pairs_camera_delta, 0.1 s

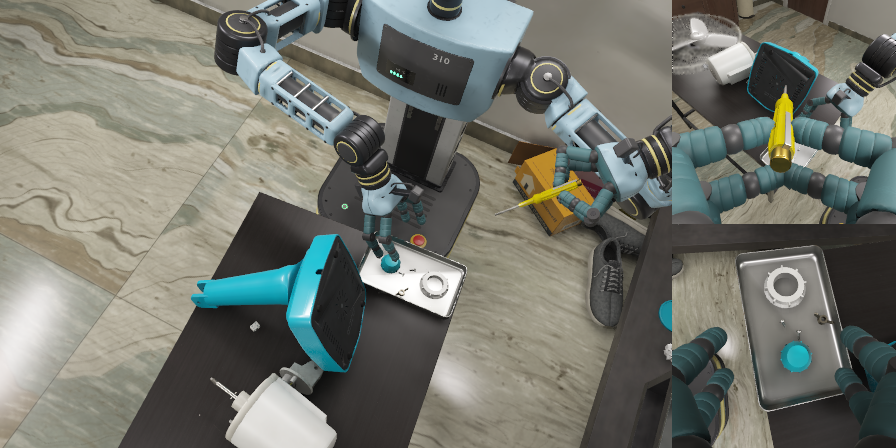R 121 21 1203, 37 74 57, -56 66 -50, 83, tips 19 -50 131, 19 50 131, -19 50 131, -19 -50 131. L 323 -40 956, -88 38 29, -25 -88 39, 6, tips 19 10 107, 19 -12 107, -19 -5 108, -19 5 108. Camera 1157, 5 -47 -88

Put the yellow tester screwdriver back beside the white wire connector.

R: position x=-56 y=-38 z=-17 rotation rx=-6.5 ry=-1.3 rz=-0.8 grip=-1 thumb thumb_x=+0 thumb_y=+0 thumb_z=+0 index index_x=+0 index_y=+0 index_z=+0 middle middle_x=+0 middle_y=+0 middle_z=+0 ring ring_x=+0 ring_y=+0 ring_z=+0 | L: position x=-1 y=+0 z=+0 rotation rx=+0.0 ry=+0.1 rz=-0.1 grip=-6 thumb thumb_x=+0 thumb_y=-13 thumb_z=-10 index index_x=-3 index_y=+19 index_z=-18 middle middle_x=+0 middle_y=+20 middle_z=-20 ring ring_x=+0 ring_y=-20 ring_z=-20
